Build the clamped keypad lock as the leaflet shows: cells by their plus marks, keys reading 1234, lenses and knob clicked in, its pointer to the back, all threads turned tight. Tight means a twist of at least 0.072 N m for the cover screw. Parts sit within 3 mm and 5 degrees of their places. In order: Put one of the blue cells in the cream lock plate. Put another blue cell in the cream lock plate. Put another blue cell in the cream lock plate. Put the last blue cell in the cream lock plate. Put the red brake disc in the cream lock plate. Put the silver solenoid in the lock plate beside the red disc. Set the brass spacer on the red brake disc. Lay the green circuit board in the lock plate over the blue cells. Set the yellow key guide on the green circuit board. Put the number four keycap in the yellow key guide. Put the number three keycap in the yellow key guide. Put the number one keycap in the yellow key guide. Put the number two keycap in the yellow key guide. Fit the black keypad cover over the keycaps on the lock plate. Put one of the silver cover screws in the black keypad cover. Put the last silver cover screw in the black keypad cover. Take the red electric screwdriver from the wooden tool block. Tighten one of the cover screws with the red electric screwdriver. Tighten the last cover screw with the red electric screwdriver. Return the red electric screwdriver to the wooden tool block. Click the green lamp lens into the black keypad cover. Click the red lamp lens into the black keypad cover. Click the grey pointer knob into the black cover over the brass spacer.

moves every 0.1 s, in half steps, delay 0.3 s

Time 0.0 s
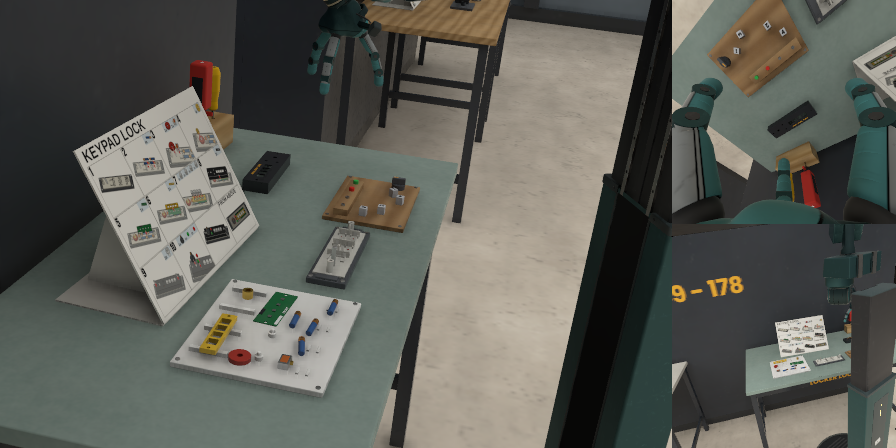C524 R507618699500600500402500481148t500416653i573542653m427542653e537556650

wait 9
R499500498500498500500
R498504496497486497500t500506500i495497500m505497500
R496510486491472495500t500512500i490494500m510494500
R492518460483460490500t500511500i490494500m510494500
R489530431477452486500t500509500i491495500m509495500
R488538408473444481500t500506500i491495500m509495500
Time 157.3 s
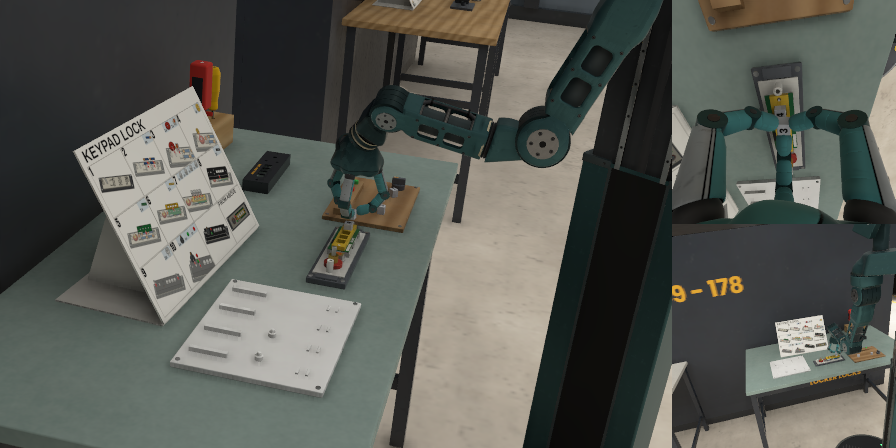C524 R517669643500600501569501427015t500484636i513508636m487508636e594614616

R500508500
Ri496496497m503497498
Ri496496497m503497498
Ri496496497m503497498
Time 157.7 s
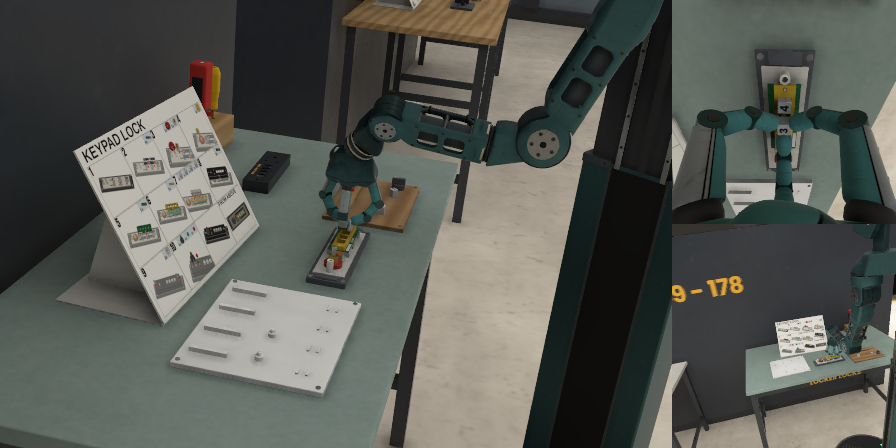C524 R516673640500600500575500434015t500484636i513508636m487508636e594614616

Ri496496497m503497498
Ri496496497m503497498
Rt500503498i497496497m503497498
Ri497496497m503497498
Ri497496497m503497498
Ri497496497m503497498
R500502500500502500500i497496497m503497498
R500504500500504500500i497496497m503497498
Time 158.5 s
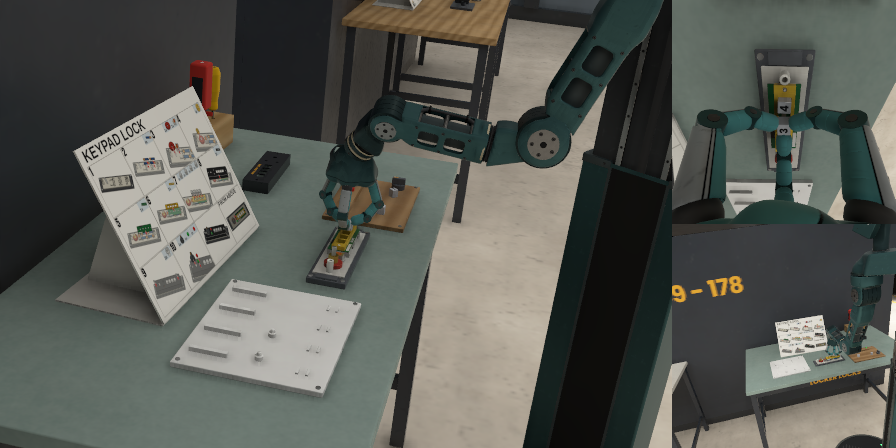C524 R516673640500600500575500433015t500484636i513508636m487508636e594614616

R500508500500504500500i497496497m503497498
R500512498500504500500i497496497m503497498
R500514498i497496498m503497498
R500514500i497496498m503497498
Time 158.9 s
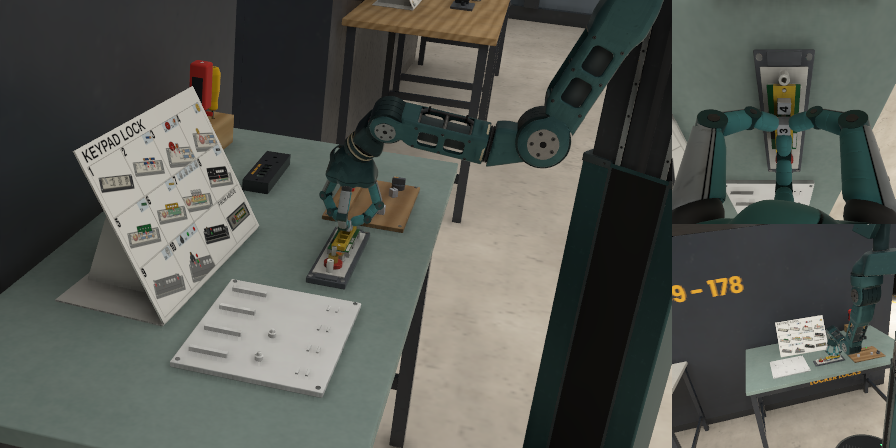C524 R516674640500600500573500432015t500484636i513508636m487508636e594614616

Ri497496498m503497498
R500502500i497496497m503497498
Ri496496497m503497498
Ri496496497m503497498
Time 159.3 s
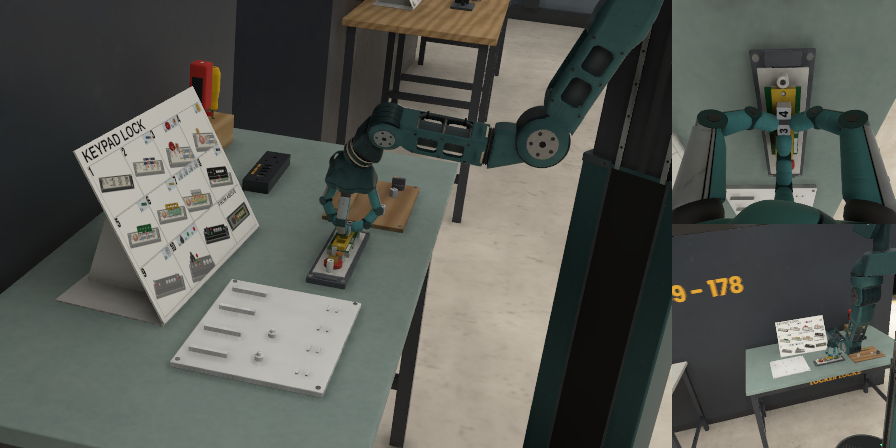C524 R516676640500600500572500431015t500484636i513508636m487508636e594614616

Ri497496497m503497498
Ri497496497m503497498
Rt500502499i497497499m502498499
Rt500501500i499499500m501499500
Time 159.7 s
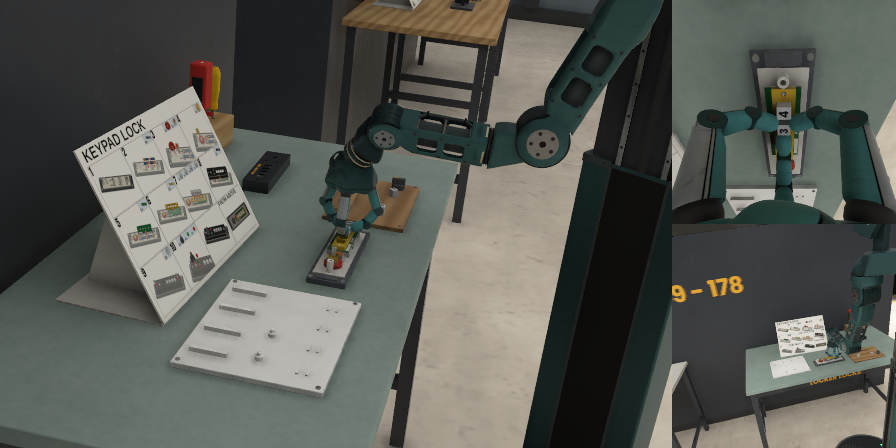C524 R516676640500600500572500431014t500484636i513508636m487508636e594614616

Rt500499500i501500500m499500500
Rt500498500m499501500
Rt500498500i502501500m498501500
Rt500497500i502501500m498501500
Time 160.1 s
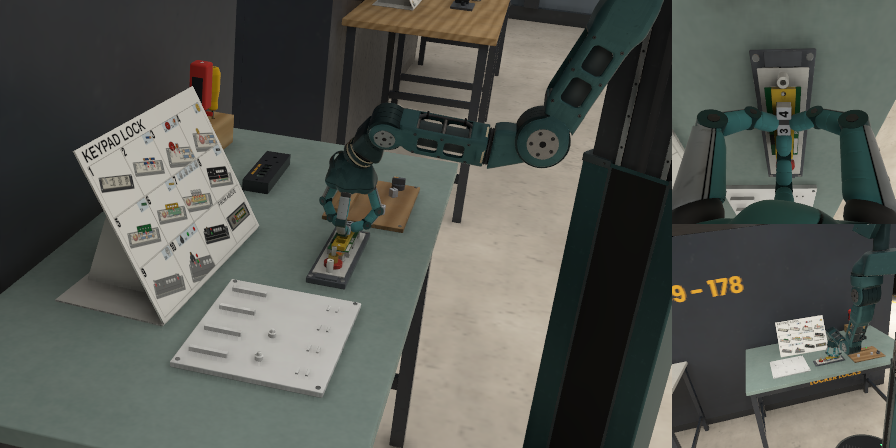C524 R516676640500600500572500431015t500484636i514508636m487508636e594614616

Rt500497500i503502500m497502500
Rt500498500
hold
hold
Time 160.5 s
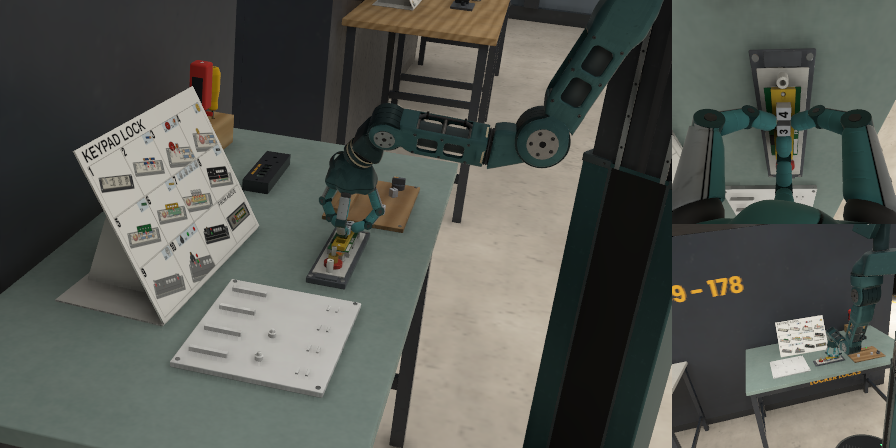C524 R516677640500600500572500431020t500481636i516509636m485509636e594614616

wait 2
R500478500
R503458497t500499500i501501500m499501500
R509454488500498500500
R518460476500494500500
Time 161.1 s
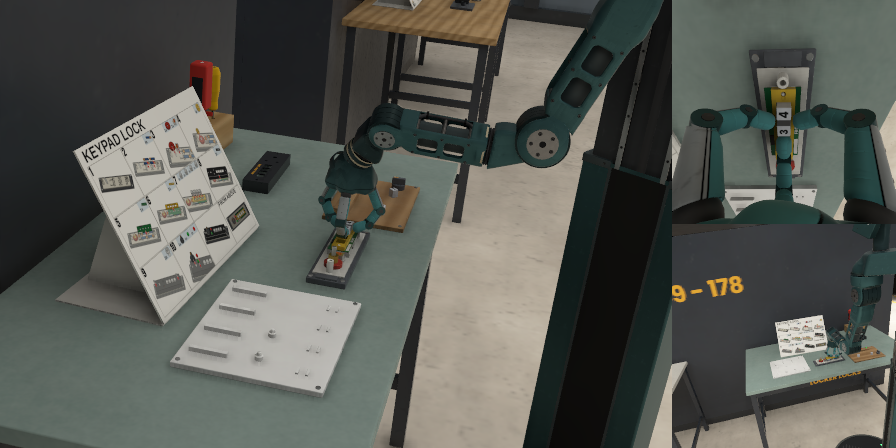C524 R516676640500600500572500431024t500480636i518510636m483510636e594614616

R533462457500490500500
R548460438500486498500
R557456426499482498500
R561454420498480500500
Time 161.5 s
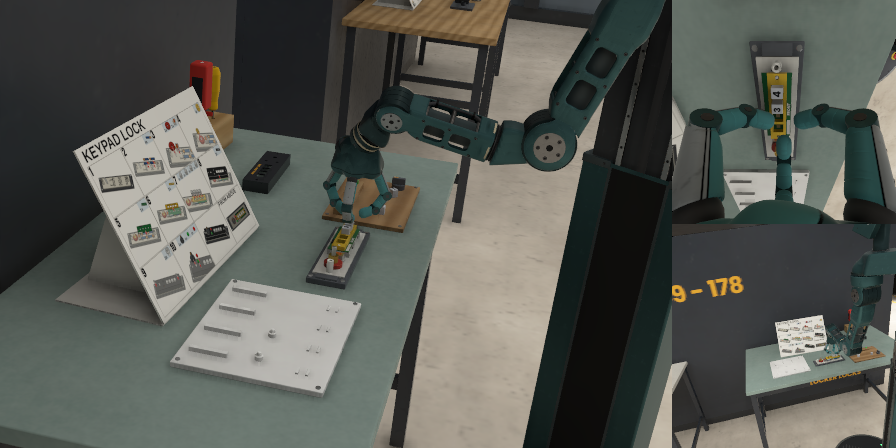C524 R519667636499600500574501433026t500479636i519511636m482511636e596615615

R561454418498476500500
R561454418500474498500
R561454418499474498500
R561454420499472498500
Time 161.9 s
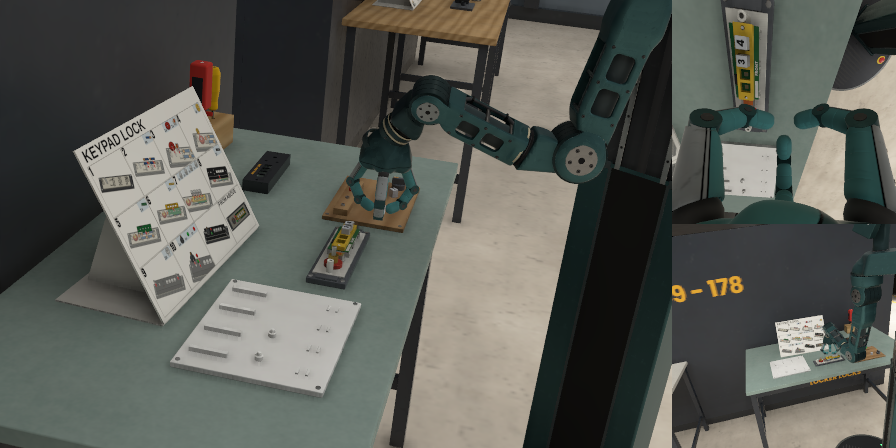C524 R531657620499600500582501443026t500479636i519511636m481511637e608618611

R553460428499474498500
R543468443499476498500
R528480464499484498500
R515490481499492498500
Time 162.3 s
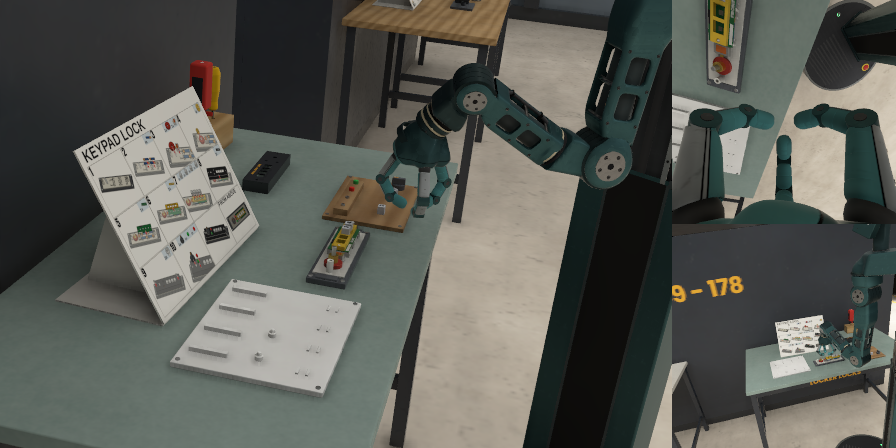C524 R544648604499600501592501461026t500479636i519511636m481511637e617619609

R504496493
hold
R498500500500500500500
R500500500
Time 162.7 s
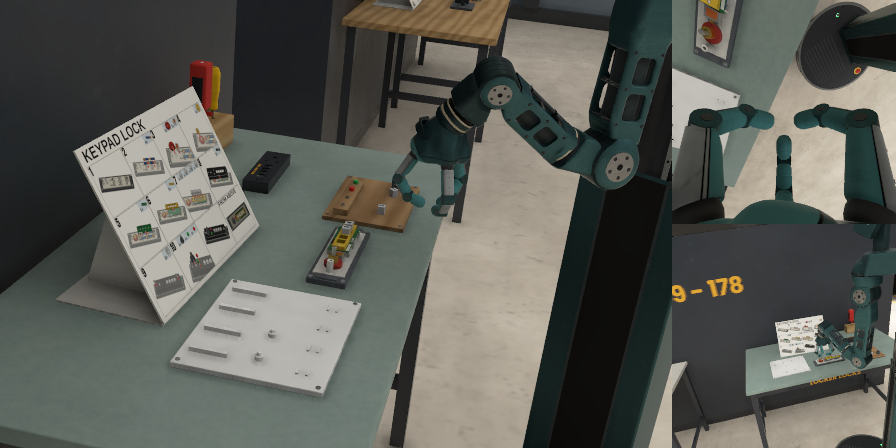C524 R549644597500600500595500470026t500479636i519511636m481511637e620619610

hold
B494500494
B484500484
B471501472
B460501461
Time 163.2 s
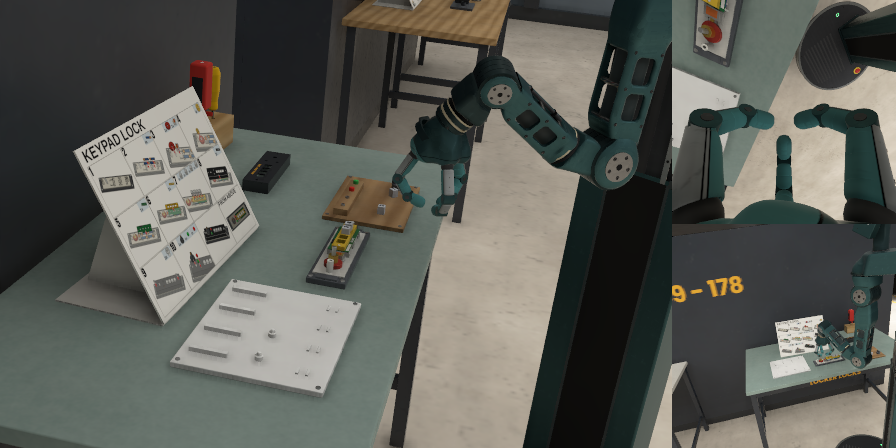C524 R549644597500600500595500470026t500479636i519511636m481511637e620619610

R506496509 B451502452
B443503444
B437504438
B434504436
